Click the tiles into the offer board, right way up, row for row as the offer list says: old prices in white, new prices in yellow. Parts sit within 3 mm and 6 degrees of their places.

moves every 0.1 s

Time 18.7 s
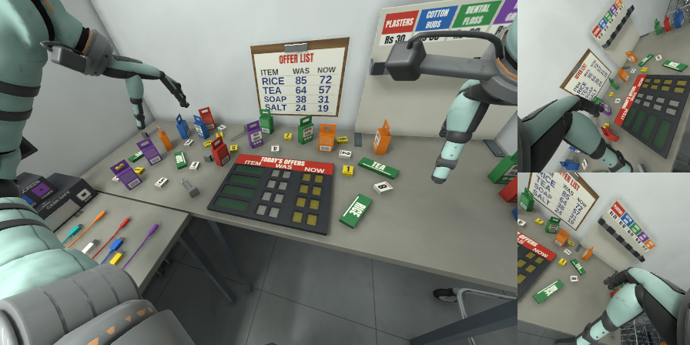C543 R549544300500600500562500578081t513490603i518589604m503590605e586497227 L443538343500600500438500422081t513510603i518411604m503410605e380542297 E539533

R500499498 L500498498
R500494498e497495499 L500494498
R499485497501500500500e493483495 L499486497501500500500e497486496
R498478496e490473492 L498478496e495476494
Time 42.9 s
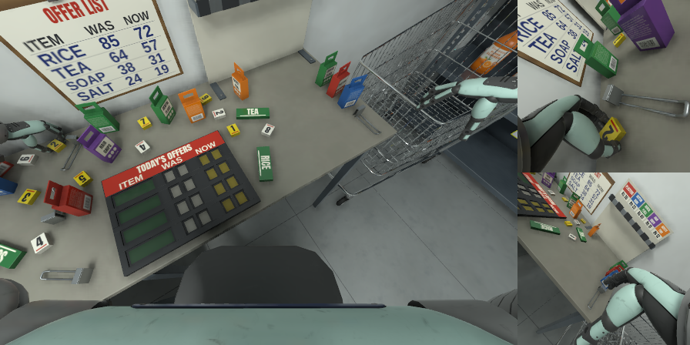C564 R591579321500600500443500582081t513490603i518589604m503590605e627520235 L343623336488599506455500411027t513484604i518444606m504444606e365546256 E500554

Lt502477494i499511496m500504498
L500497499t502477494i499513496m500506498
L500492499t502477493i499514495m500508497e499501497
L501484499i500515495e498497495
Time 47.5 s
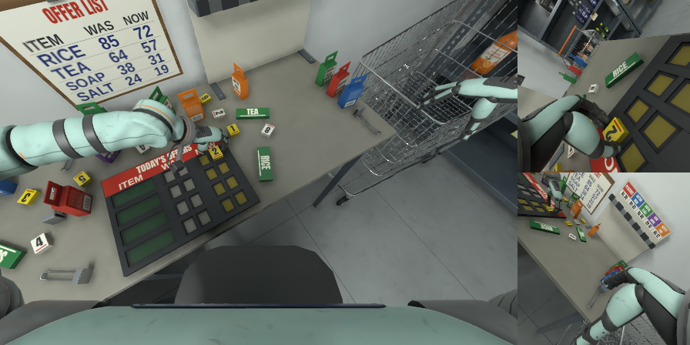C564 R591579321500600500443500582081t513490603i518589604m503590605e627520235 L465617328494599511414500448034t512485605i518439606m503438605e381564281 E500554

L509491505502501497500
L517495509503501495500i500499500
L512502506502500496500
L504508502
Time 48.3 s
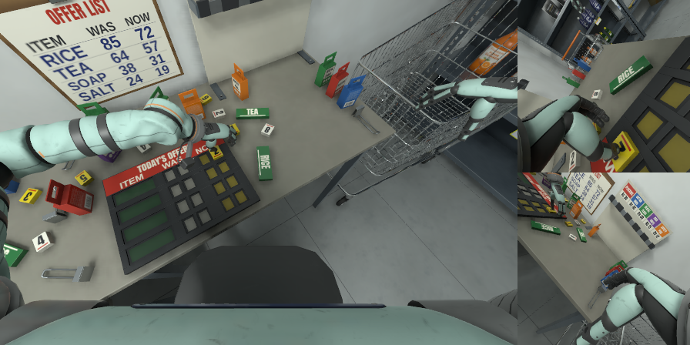C563 R591579322500600500443500582081t513490603i518589604m503590605e627521237 L471618332498599514414505449036t509486604i518437606m503437605e384567286 E500554

Lt505498501
Lt506498501
L497510501t506501501i500496500m500496500
L498502501t507505501i500493500m500493500
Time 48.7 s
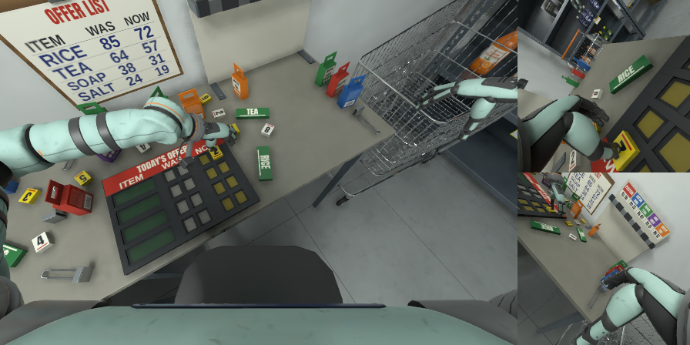C563 R591579322500600500443500582081t513490603i518589604m503590605e627521236 L470617332497599513414504449037t511485604i518435606m503435606e385566285 E500554

L498494500t507506501
L498490499t506507501
L496486498t501504500
L486481497501498500500t497501500
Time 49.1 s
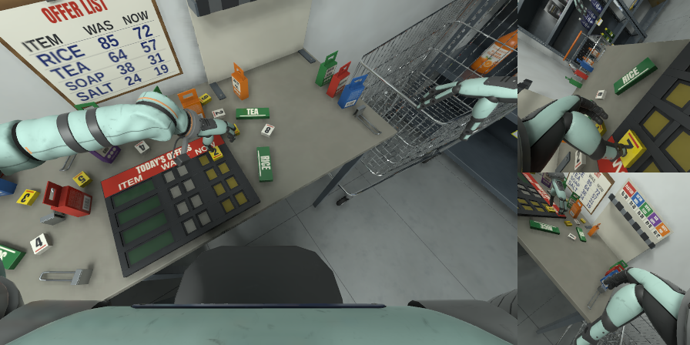C564 R591579321500600500443500582081t513490603i518589604m503590605e627520234 L469613331499599514414506449049t516492605i518431606m503430606e383564283 E500554

L473477496500494500500t496500500
L456477497500490500500
L441477497500488500500
L433476496499486501500
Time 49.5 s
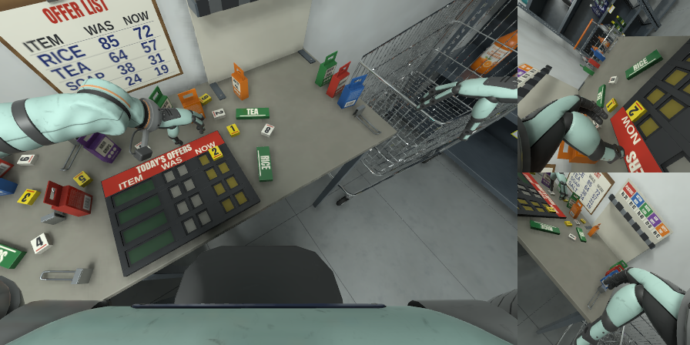C564 R591579321500600500443500582081t513490603i518589604m503590605e627520235 L451604330497599514422506438049t513492605i518431606m503430606e372552271 E500554

L431476495499485501500
L431476496499485501500
L431477496499485501500
L431480496499485501500
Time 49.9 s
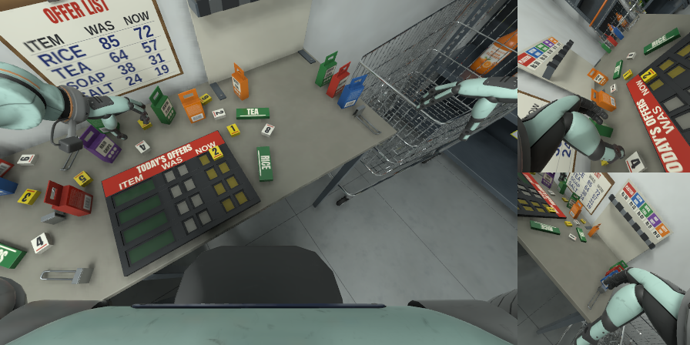C564 R591579321500600500443500582081t513490603i518589604m503590605e627520235 L421594328493599511438505422049t513492605i518431606m503430606e365532250 E500554

L431485497499486501500
L431493497499485501500
L430500496499485501500
L430508496499485501500
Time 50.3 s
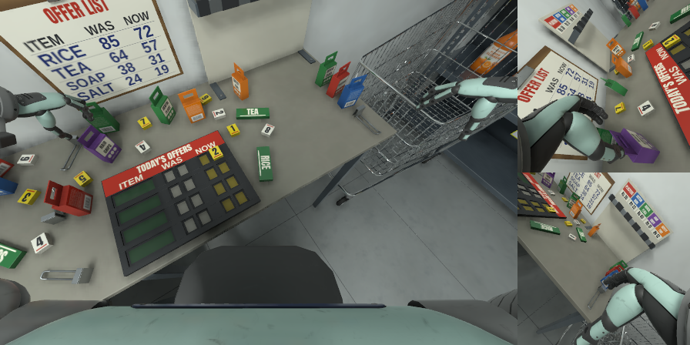C563 R591579321500600500443500582081t513490603i518589604m503590605e627520235 L390591327491599508457503410049t513492605i518431606m503430606e367520237 E500554

L431514496499485501500
L431519496499485501500
L431521495499485501500
L431522495499486501500
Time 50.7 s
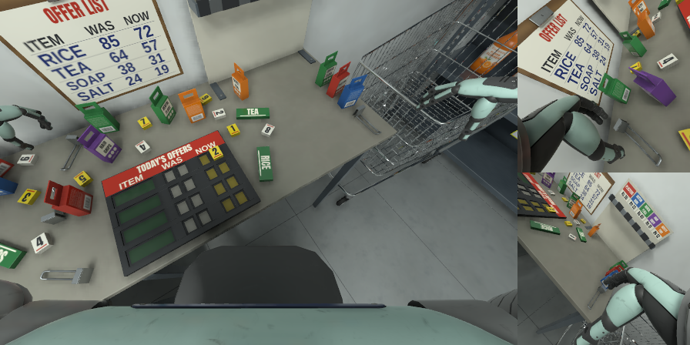C564 R591579321500600500443500582081t513490603i518589604m503590605e627520235 L355600325489599504482502402049t513492605i518431606m503430606e366522237 E500554

L432522496499486501500
L439522496499487501500
L450520496499489501500
L468514497499492501500
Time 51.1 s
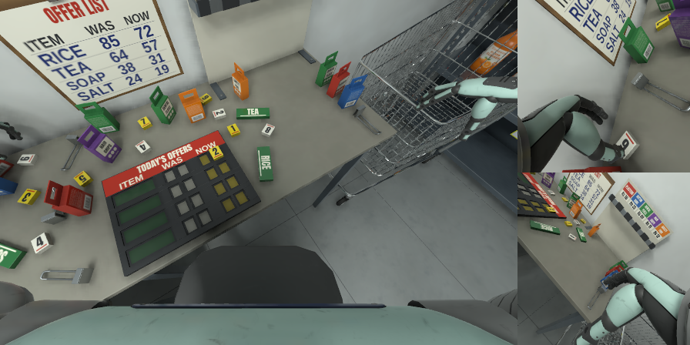C564 R591579321500600500443500582081t513490603i518589604m503590605e627520235 L332608323488599501498501400049t513492605i518431606m503430606e364531242 E500554

L485508498
L496503499500499501500
hold
hold
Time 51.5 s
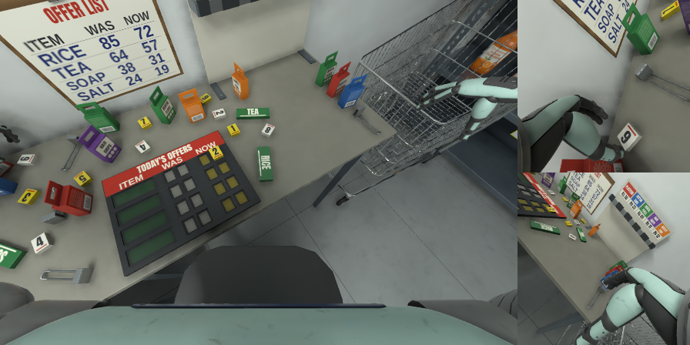C564 R591579321500600500443500582081t513490603i518589604m503590605e627520235 L328610323487599500502500400049t513492605i518431606m503430606e364533243 E500554

hold
hold
hold
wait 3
L501508499t500497500i500504500m500505500
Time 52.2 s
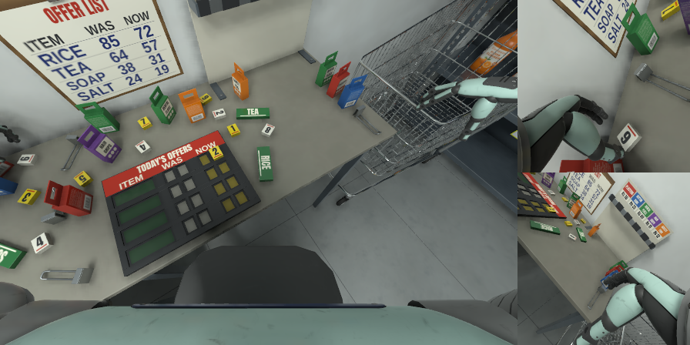C563 R591579321500600500443500582081t513490603i518589604m503590605e627520235 L328611323487599500502500400049t513492605i518431606m503430606e364533243 E500554

L500518499500499501500
L500522499t500496500i500505500m500505500
L500521499t500497500i500505500m500506500
L500515499t500496500i500506500m500506500e500509508
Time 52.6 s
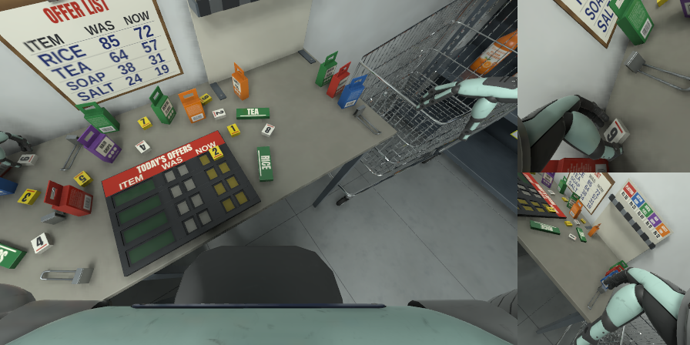C564 R591579321500600500443500582081t513490603i518589604m503590605e627520235 L328621323487599500503500400038t513488605i518437606m503438606e363539245 E500554

L501509499t500495500i500506500m500506500
L501504499i500506500m500506500
Lt500495500i500506500m500506500
Lt499494500i500506500m500506500
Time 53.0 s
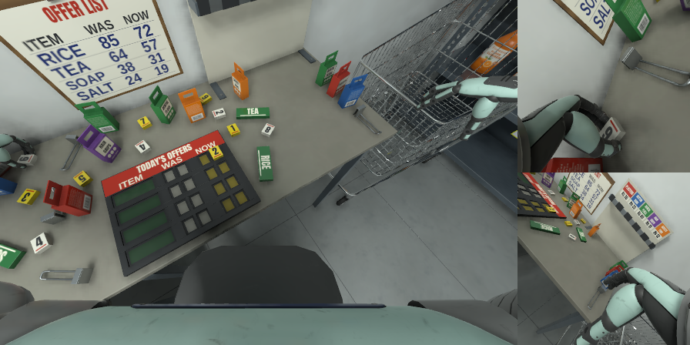C564 R591579321500600500443500582081t513490603i518589604m503590605e627520235 L328623323487599500503500400028t513484605i518443606m503444606e363540247 E500554

Lt500498499i500502499m500501499
Lt500490498i500506498m500503498
Lt501481495i499510496m500506497
L501497499t502475493i499514495m501508497
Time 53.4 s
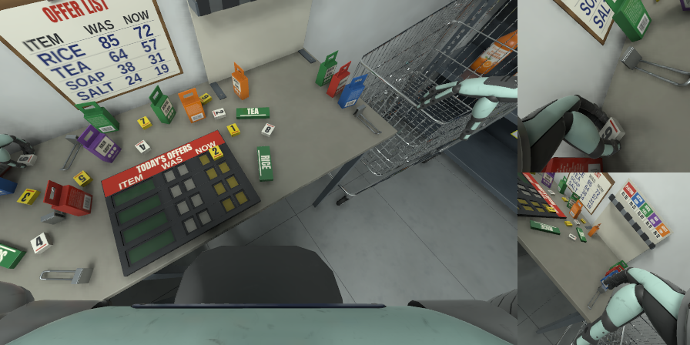C564 R591579321500600500443500582081t513490603i518589604m503590605e627520235 L328623323487599500503500400025t513482605i518445605m503445605e363540247 E500554

L501492499t502477493
L501486499t502477493
L504478499500501500500m500508497
L511469499500503500500
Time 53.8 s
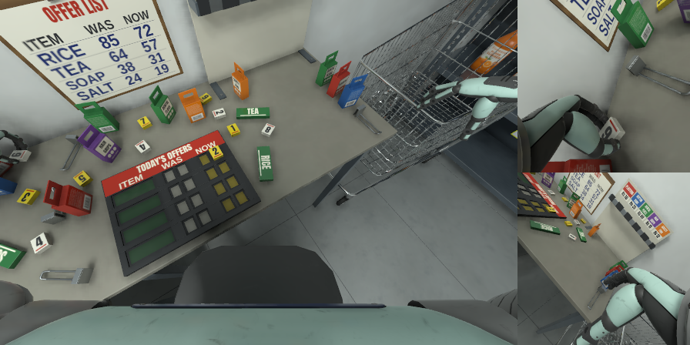C564 R591579321500600500443500582081t513490603i518589604m503590605e627520235 L329615323486599500501500400024t513482604i517445605m504445605e364536245 E500554

L527466497500508499500
L542465495500514498500
L555465495500518498500
L563466495500520498500
